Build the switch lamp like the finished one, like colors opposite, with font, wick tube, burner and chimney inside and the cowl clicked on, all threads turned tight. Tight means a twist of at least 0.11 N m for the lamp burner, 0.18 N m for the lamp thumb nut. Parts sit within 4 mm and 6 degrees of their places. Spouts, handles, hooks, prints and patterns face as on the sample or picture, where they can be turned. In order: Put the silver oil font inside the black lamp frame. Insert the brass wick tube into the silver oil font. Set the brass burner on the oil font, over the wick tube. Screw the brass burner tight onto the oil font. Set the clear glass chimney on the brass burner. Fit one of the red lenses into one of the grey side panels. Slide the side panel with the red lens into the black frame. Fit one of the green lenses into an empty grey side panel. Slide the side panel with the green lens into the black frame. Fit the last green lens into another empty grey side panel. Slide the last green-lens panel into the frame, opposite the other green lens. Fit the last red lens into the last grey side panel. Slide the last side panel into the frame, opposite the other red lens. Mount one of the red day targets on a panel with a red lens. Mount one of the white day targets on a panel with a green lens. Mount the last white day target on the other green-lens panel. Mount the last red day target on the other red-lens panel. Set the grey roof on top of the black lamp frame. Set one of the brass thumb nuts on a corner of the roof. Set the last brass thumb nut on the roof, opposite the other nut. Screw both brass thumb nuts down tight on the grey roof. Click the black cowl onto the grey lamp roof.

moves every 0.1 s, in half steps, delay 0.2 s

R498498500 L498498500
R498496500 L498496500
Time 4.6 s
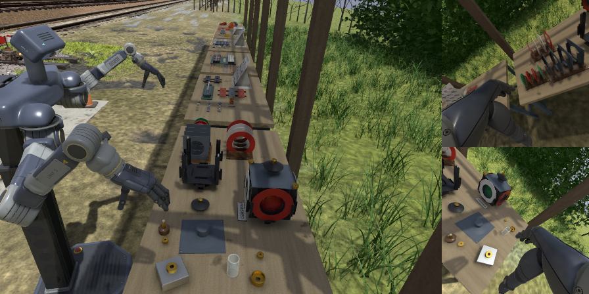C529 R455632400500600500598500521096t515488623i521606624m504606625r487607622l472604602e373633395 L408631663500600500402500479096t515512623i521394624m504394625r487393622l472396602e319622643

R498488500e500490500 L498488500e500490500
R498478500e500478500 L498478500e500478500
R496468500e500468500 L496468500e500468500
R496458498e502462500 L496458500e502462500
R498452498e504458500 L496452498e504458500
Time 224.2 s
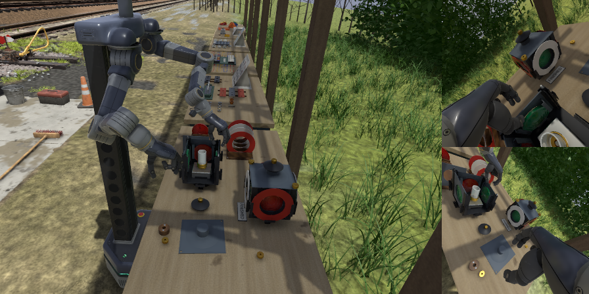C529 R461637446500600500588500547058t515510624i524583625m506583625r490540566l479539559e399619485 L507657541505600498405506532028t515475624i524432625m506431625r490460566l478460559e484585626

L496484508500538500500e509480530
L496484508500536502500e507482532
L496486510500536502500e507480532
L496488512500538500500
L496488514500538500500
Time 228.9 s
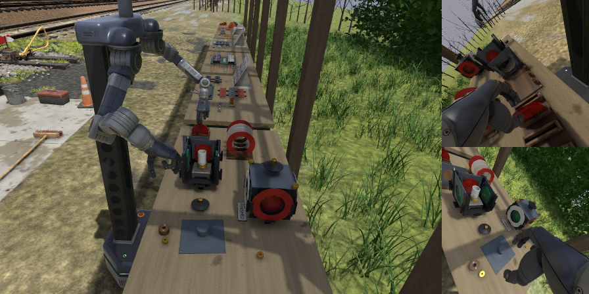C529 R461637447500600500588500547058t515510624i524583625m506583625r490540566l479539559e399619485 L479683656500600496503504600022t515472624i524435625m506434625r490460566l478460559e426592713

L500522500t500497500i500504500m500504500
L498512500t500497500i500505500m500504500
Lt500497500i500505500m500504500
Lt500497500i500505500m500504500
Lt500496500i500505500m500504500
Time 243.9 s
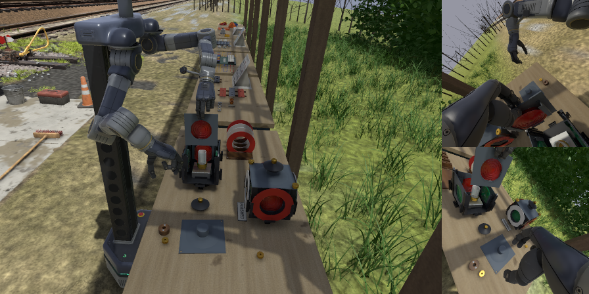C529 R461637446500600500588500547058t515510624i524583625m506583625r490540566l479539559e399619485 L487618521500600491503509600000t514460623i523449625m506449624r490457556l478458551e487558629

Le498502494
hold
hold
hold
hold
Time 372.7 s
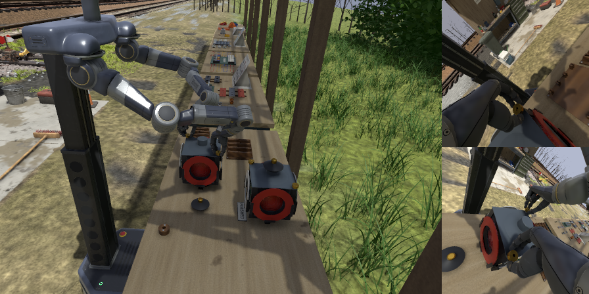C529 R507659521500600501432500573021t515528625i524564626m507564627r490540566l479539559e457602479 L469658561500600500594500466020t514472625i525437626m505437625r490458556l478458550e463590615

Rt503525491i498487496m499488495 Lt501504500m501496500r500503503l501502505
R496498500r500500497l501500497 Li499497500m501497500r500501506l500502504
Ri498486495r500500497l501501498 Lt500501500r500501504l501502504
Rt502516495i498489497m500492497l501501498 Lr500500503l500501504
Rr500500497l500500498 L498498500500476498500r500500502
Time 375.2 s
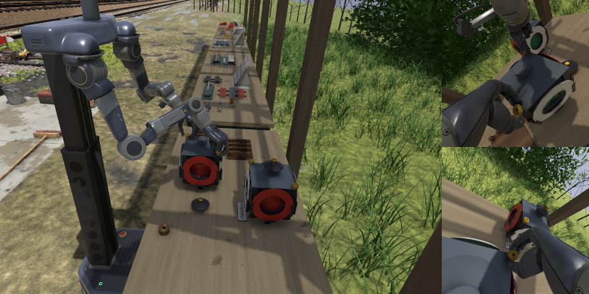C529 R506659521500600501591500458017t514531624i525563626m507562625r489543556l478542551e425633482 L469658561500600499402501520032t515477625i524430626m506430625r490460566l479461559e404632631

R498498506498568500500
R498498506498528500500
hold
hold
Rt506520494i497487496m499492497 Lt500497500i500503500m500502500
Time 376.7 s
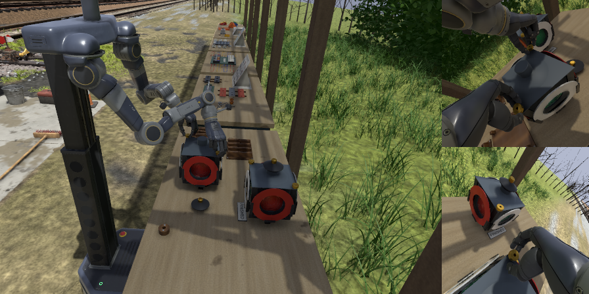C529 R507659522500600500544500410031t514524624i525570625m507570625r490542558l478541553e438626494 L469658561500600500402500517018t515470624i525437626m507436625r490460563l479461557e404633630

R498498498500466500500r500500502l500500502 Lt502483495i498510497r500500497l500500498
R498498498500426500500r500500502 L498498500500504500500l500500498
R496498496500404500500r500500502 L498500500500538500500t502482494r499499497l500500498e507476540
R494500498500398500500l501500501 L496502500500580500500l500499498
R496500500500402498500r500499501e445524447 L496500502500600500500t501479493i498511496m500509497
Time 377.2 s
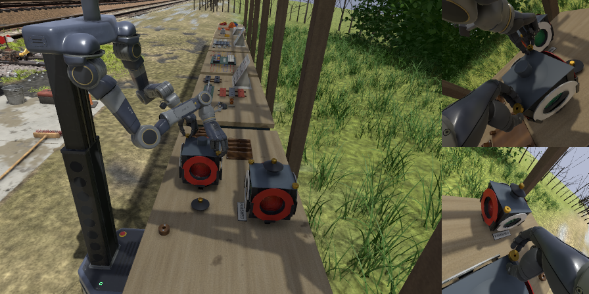C529 R507659522500600500566500425032t515523624i524570625m507571625r490541564l478540558e433629489 L469658561500600500402500519018t515470624i525437626m506437625r491460559l479461554e404633631

R498498500500408498500 L498500502500600500500t501478492i497512496m500510496r500499499l500499499
R498498498500412500500r500499501l500499501 L498502502500596502500t501479493l500499499e577400564
R498500498500412500500 L498500502500596502500r500499499
R498500498500412498500 L498500502500596500500i498514496r500499499l500499499e576432510
R498498496500410498500 L500500502498598500500
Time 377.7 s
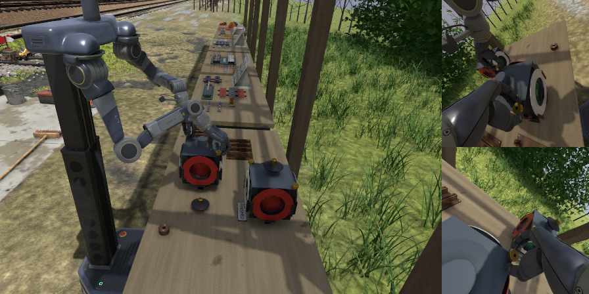C529 R506659521500600500600500505032t515523624i524570625m507571625r490540566l479540559e420635476 L469658562500600501448499585017t516468624i524436626m505436625r490459557l478459552e418611652

R498498498500408500500 L498500500498600500500
R498500498500404500500 L498500500498606500500
R498500498500400500500 L498500500500610502500e589480434
R500498498500398500500 L498500500500610500500
R500498500500398500500 L498500500500610500500e584470416
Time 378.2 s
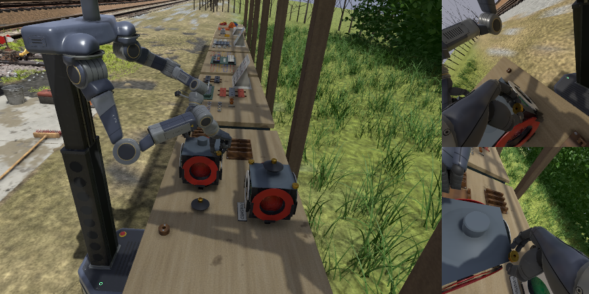C529 R506659521501600500562500579032t515523624i524570625m507571625r490540566l478539559e426629466 L469658562501600500537500593017t516468624i524436626m505436625r490458556l478458551e438600647

R498498502500398500500 L498500500500610500500t500480493i498513495r499499500
R496496502500398500500 L496500500500610498500e564468409
R498496502500398500500 L496500500500610498500
R498496502500406500500 L498500500500602500500e542472417
R496496502500442500500 L498500500500564500500
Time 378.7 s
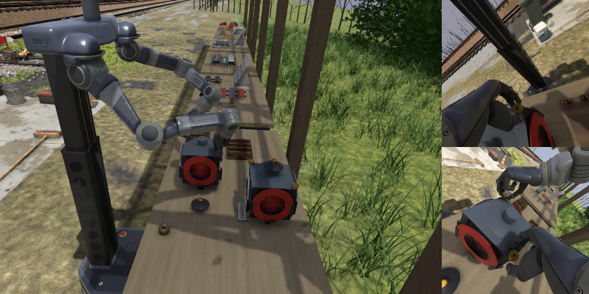C529 R507659521500600500471500596032t515523624i524570625m507571625r490540566l478539559e447612469 L469658561500600499599500515017t515469624i524437625m505437625r490457556l478458551e459592626

R496496502500478498500
hold
L498498500500500500500
hold
Rt500504500i500496500m500497500 Lt500484495i498509497m500507497
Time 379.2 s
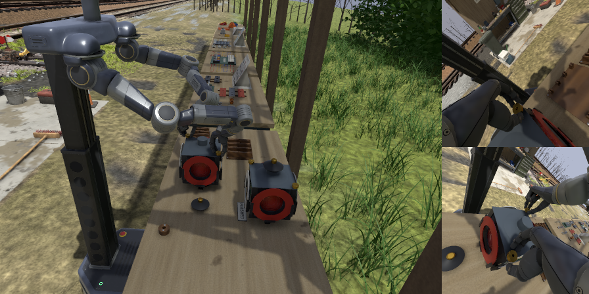C529 R507658521501600501432500573032t515523624i524570625m507571625r490540566l478539559e457602479 L469658561500600500594500467017t515469624i524437625m505437625r489457556l478458551e464589615

Rt500511500i500489500m500489500 Lt500495499i499503499m500503499
Rt500506500i500494500m500494500 Lt500501500i500499500m500499500
Rt501507498r500500499l501500499 Lt500502500i500498500m500498500
Rt502514496i499496498m499497498r500500497l501501498 Lt500503500i500497500m500497500
R496500500t502522492i498491496m499493496l501501497 Lt500504500i500496500m500496500
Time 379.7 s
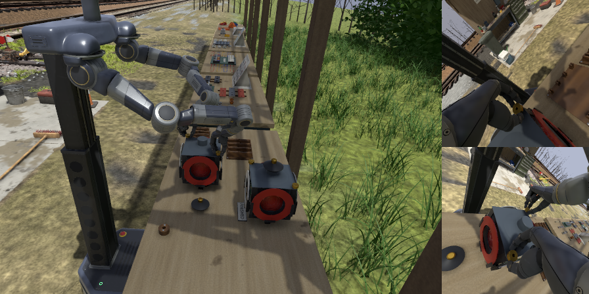C529 R507658521501600501432500573020t515529625i524564626m507564625r490540566l478539559e457602479 L469658561500600500594500466019t515470624i524436625m505436625r489457556l478458551e464589615

Rr500500497 Lt500505500i500496500m500495500r500502503l500502504
Rt502521493i498489497m500491497r500500497l501500498 L496498502m501497500r501503504l500501503
Rl501500498 Li499498500r500501505l501502506
Rr500500497l500500498 Lr500500503l501500503
Rl500500498 L496500500500492500500r500500502l500500503
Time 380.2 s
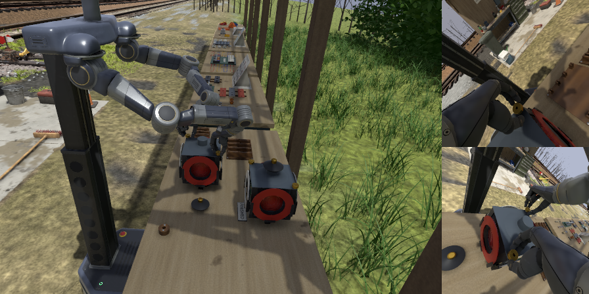C529 R507659521501600501432500573017t515531624i524564625m506563624r490540562l479540556e457602478 L469658561500600500594500466030t515476624i524431626m506430625r490459559l478460553e464588615

Rr500501497l500500498 L496500500500454500500r500500502l500500502
R496498500500508500500 L498500502500412500500r500500502e471524559
R496500500500542500500r500501498l500501498 L498500504500394500500r500500502
R494500500500580500500 L496500504500392500500r500500502l501500501e446528583
R494500500500598500500r500501498 L494498502500390500500r500500502
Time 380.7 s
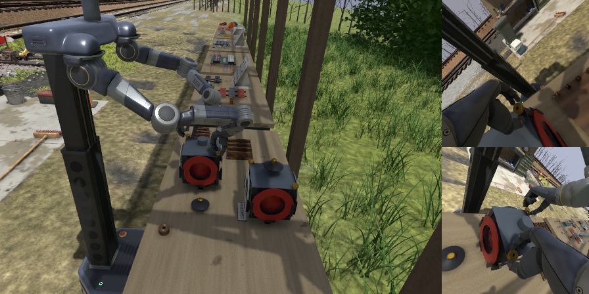C529 R507659521500600501434500575017t514531624i524564625m506563625r490541558l479540553e456602478 L469658561500600500600500500032t515476624i523430626m506430625r490459563l478460558e461591622

R494500500500602500500e423568452 L496498500500390500500e426526583
R494500500502602500500r500501499l500501499 L496498500500390500500l500501501
R496500502502602500500 L496500502500392500500e419520566
R496500502500598500500 L496500502500398500500
R496500502500592500500 L498500502500402500500
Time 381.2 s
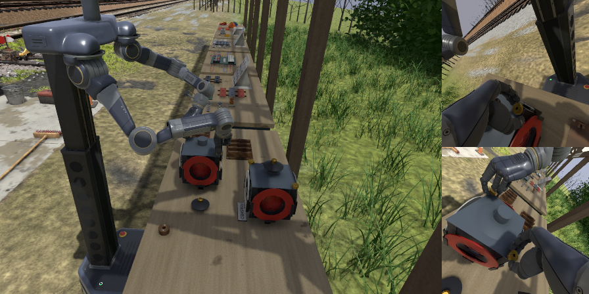C529 R507659521500600500512500599017t513531624i524563625m506563625r490542556l478541551e437620464 L469659561500600500551500586032t515476624i523430626m506430625r490459565l479460559e442599645

R496500502500588500500 L496500500500406500500
R496500502500584500500t506521493r499501499 L496498498500410500500
R496500502500582500500 L496498498500412500500
R496500502500584500500 L498500498500408500500e431588463
R496500504500588500500 L498500498500404500500
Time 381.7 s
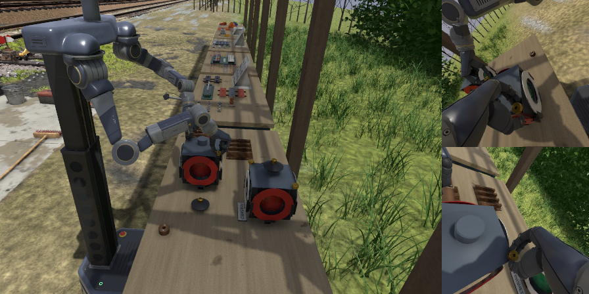C529 R507659521500600500583500556017t513531624i524563625m506564625r490542556l478542551e422632469 L468659562500600501464499593032t515476624i523430626m506430625r490459565l478461560e424604654

R496500504500594500500 L500498500500398498500
R498500504500600502500e543488539 L500498502502398498500
R498500504498602502500 L498500502502430500500
R498500504498602500500
R500500504498602500500
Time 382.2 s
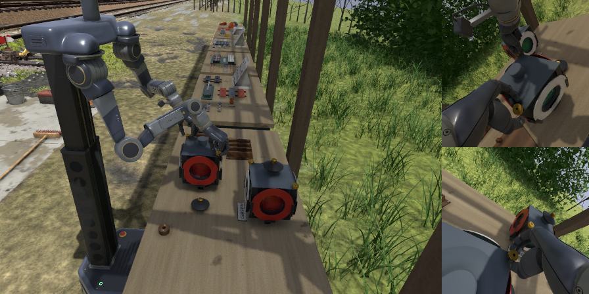C529 R506659521500600502597501475017t514532624i524564625m506564625r489543556l478542551e423634479 L469658561500600499405501530032t515476624i523430626m506430625r490459565l478461560e407629636

R500500504498598502500 L498502504502500500500
R498500504498564500500
R498500502500524500500
hold
hold
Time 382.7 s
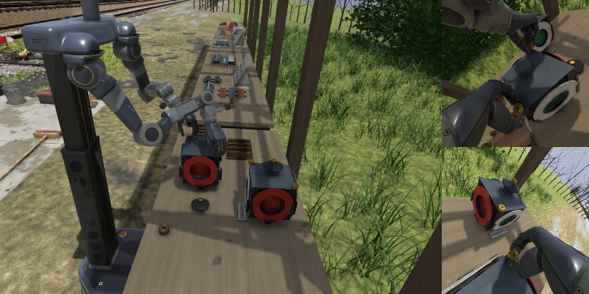C529 R507659521501600500546500411017t514532624i524564625m506564625r489543556l478542551e437626494 L469658562500600499402500518032t515476624i523430626m506430625r490459565l478461560e406632632

Rt503516495i499490497m500492497 Lt500497500i500504500m500503500
Rt501506498i499496499m500497499 Lt500489500i500511500m500511500
R498498502t500499500i500501500m500501500 Lt500495499i500503499m500502499
R498498502500500500500t500498500i500502500m500502500 Lt500499500i500502500m500502500
Rt500497500i500503500m500503500 Lt501495499i499505499m500503499
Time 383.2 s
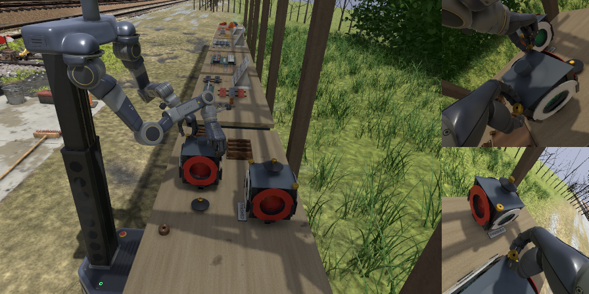C529 R507659521500600501544500410018t515531624i524564625m506564625r489543556l478542551e437626494 L469658561500600500402500518025t515473624i524434626m506433625r490459565l478461560e406632632

Rt500496500i500504500m500504500 Lt501486496i499510498m499508498r500500498l501499498
Rt500495500i500504500m500504500r500499502l500499501 Lt502478493i498513496m499511496r500500497
Ri500502500m500503500r500498506l501498505 Lt502478493i498513496m499511496l501500497
R498498498500496500500t501497500m500501500r500499505l501499504 Li498514496r500500497l500500498
R498500498500462500500r500499503l501498504e487512468 Lt503479493r500500497l500500498
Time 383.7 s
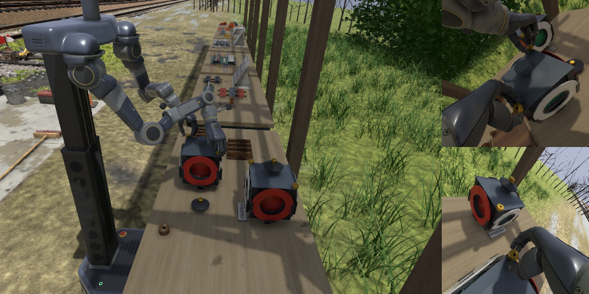C529 R507659522500600501545501410028t514527624i524570625m506569625r489543556l478542551e438626494 L469659562500600500402500518018t515470624i524436626m506437625r490459564l479460558e406632632

R496500498500422500500r501498504l501499504 L496498498500504500500l500500498
R494500496500404500500l500499504 L496500498500542500500i498514495r500500497l501499498
R494498496500400498500 L496500498500584500500
R498498498500404498500r500500502 L496500500500600502500r500499497l500499498
R498498500500410498500e459512455 L496502500500600502500
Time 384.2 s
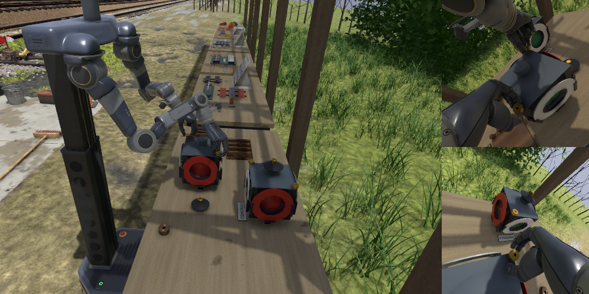C529 R506659522499600501581501441032t515524624i524570625m506570625r490539564l479539558e430631485 L469659562500600500405500530017t515469624i524436626m505438625r490459560l479460555e407629637

R498500498500414498500r499501502 L496500500500596500500
R496500496500416500500 L496500500500590500500r500499498l500499498e573408529
R496498496500418500500 L496500500500588500500
R496498498500418498500 L496500500498590500500
R498498500500416498500 L496500500498592502500
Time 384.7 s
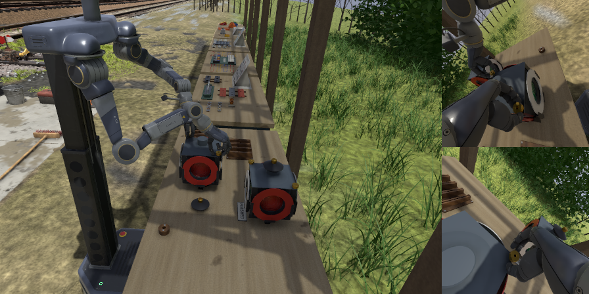C529 R506659521500600501598500521032t515524624i524570625m506570625r490540566l478539559e420634473 L469659562500600501464499593017t515469624i525436626m505438625r490458557l478459552e425602655

R498498498500410500500 L496500500500598502500
R498498498500404500500 L496500500500606500500
R498500498500400500500 L496500500500610500500e583482426
R498498500500398500500 L496500502500610500500
R498496502500398500500 L496500502502610500500e574474409
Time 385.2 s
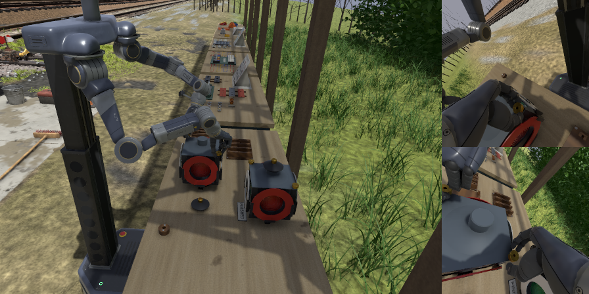C529 R507659521500600500551500586032t515524624i524570625m506570625r490540566l478539559e428627464 L469659561500600500550500586017t515469624i525436626m505438625r490458556l478458551e443597645

R498496504500398500500 L496500502502610500500t501480492i497515495r499499500
R498496504500398500500 L496500502500610500500e556468407
R498498504502400498500 L496500502500608500500
R496496504502430498500 L498498502500578500500
R496496502500470500500
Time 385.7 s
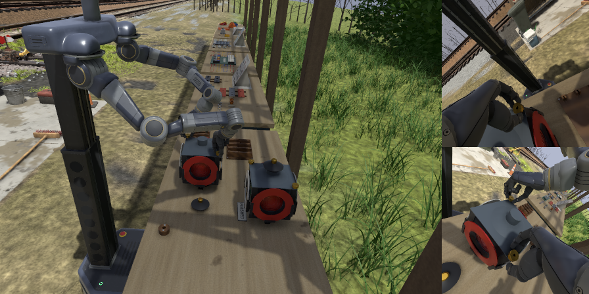C529 R507659521500600500459500591032t515524624i524570625m506570625r490540566l478539559e450608470 L469659561500600500600500501017t514469624i524436626m505438625r490457556l478458551e462589622

L498498504500506498500
hold
Ri500498500m500499500 Lt503481494i497512496m501507497
Rt500509500i500489500m500490500 Lt501491498i499505499m501503499
Rt500511500m500489500 Lt500501500i501500500m499500500
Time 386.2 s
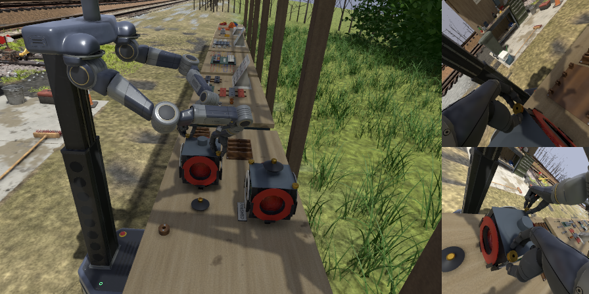C529 R507659521500600501432500574032t515524624i524570625m506570625r490540566l478539559e457601478 L469659561500600500594500466017t513470624i524437625m505438625r490457556l478458551e465587615

Ri500494500m500495500 Lt500502500i501498500m499499500
Rt500501500i499497499 Lt500502500i500497500m499497500
Rt501510497i498493498m500496498r500500498l501500499 Lt500503500i500496500m500496500
Rt502518494i498489496m499491496r500500497l501501497 Lt501505500i499495500m501494500r500501502l500501501
Rt502522492i498487495m499489495 Lt502503500m501495500r500502506l500501503
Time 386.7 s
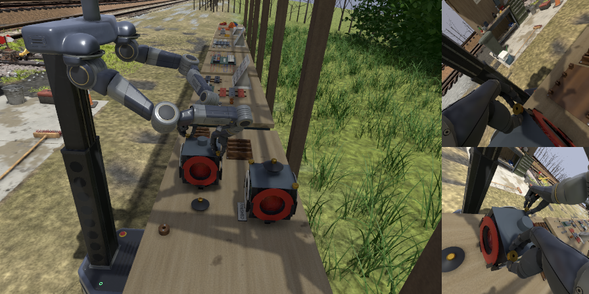C529 R507659521500600501433500574021t515528625i525564626m506564626r490540566l478539559e457601478 L469659561500600500594500466022t513472624i525435626m505436625r490457556l478458551e465587615

Rr500500497l501501497 Lm501497500r500501505l500501503
Rt502522492i497486495m500490496r500500497 Lm501499500r500501503l501502506
Rt503521493i497486496l500500498 L496498500500498500500r500500502l501501503
Rt502515496i498489497m500493498r500500497l500500498 L496498500500468500500t500501501r500500502l500500503
Rl500500498 L496500500500424500500r500500502l500500502e479516550
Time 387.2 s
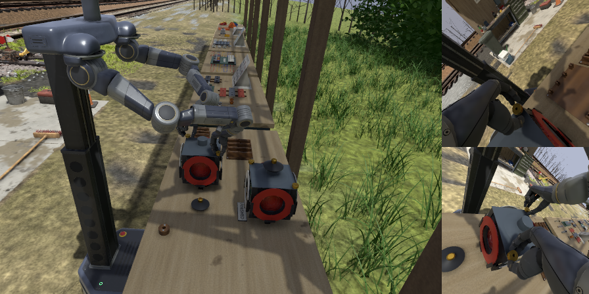C529 R507659521500600501433500574017t514530624i524563625m506562625r490540562l479540555e457601478 L469659561500600500594500466031t515476624i524430626m506430625r490459561l478460555e465587615

R496500500500530500500r500501497l500501498 L498500502500396500500r500500502
R496500500500570500500t503516495r500501497l500501498 L498498504500390500500r500500502e450526587
R496500498500594500500t503517495e431568431 L496498502498390500500r500500502l501500501
R494500498500602500500t503520494i497489497m500493497r500501498l500501499 L496498500500392500500
R494500498500602500500t504522493i497487496m500492497l500501499 L496498500500392500500r500501501e424522579
